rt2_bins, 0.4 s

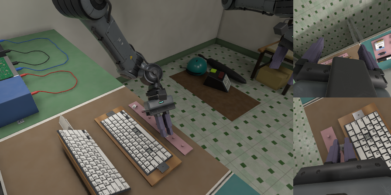R 291 -308 40, 64 -17 -75, -25 -97 0, 15. L 462 9 248, 1 -10 -100, 77 -63 7, 94. Base. Camera 595 -657 569, -59 50 -63, 63 77 2

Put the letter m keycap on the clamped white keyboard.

0 114 120 128 128 128 185 224 128 128 128 128 128 128 0 128 128 128
